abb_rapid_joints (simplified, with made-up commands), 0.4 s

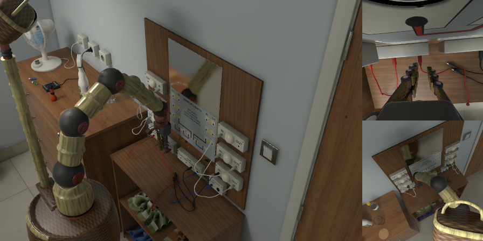R joints -14 19 38 85 -1 34 17, 614 139 110, 8 1 -100, -4 -100 -1, 24. Torso joints 236. Base. Camera -299 -1181 1513, 49 63 -60, 79 -62 0
MoveAbsJ [-13.6,18.9,37.6,84.7,-1.2,34.0,16.7], v10, fine, tool0;
g_MoveTo 23.7;
Set_torso [236.2];
Set_base [0.0,0.0,0.0];

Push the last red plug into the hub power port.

MoveAbsJ [-10.4,11.6,39.4,92.2,-0.8,33.4,41.9], v200, fine, tool0;
g_MoveTo 29.7;
Set_base [0.2,0.0,0.0];
